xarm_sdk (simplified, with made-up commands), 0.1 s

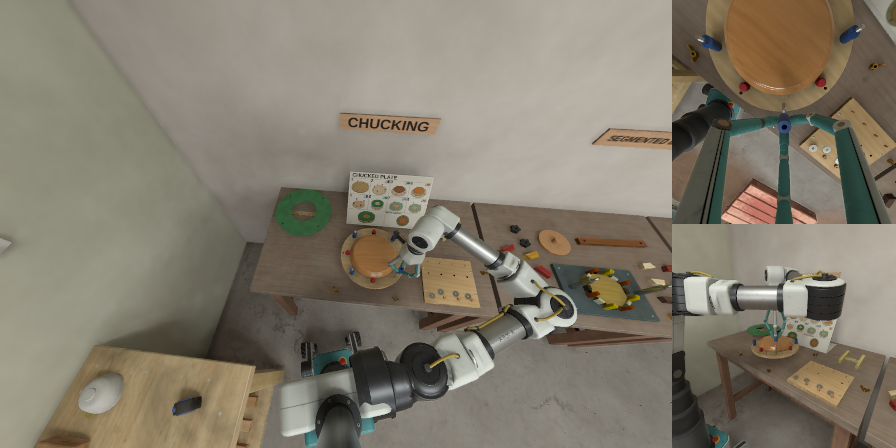R 353 -327 156, 0 0 -100, -7 -100 0, 15, tips 0 -14 198, 13 7 198, -11 7 198. Base. Head -10 58. Camera 87 -22 1007, 52 -9 -85, -17 -98 -1
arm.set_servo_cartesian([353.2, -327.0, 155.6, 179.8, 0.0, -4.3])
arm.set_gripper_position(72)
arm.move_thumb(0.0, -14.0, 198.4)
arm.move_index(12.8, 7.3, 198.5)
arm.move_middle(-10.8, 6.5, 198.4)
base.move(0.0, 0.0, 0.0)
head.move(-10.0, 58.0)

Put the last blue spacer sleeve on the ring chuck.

arm.set_servo_cartesian([355.7, -325.6, 148.2, 179.6, 0.1, -4.0])
arm.set_gripper_position(1)
arm.move_thumb(0.0, 0.0, 193.5)
arm.move_index(-5.8, -3.7, 191.1)
arm.move_middle(6.4, -3.3, 192.0)
head.move(-9.9, 58.0)
